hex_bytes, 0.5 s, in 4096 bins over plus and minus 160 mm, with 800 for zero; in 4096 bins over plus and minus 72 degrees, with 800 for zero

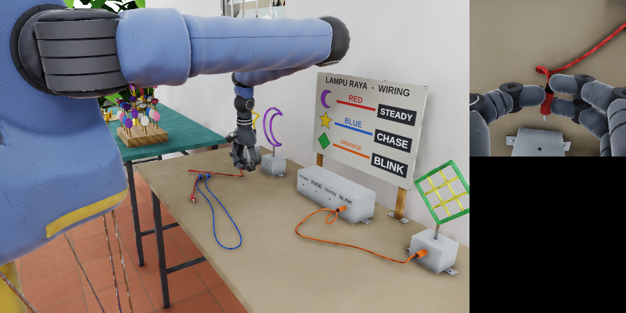R 34 522 1280, 1 100 2, -56 -1 83, 4, tips 0 -14 157, 15 11 160, -15 14 161. Base. Camera 562, -1 34 94, 100 2 0

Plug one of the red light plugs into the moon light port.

7727EA8278007F581EFFF800800800800800800800800800800800800
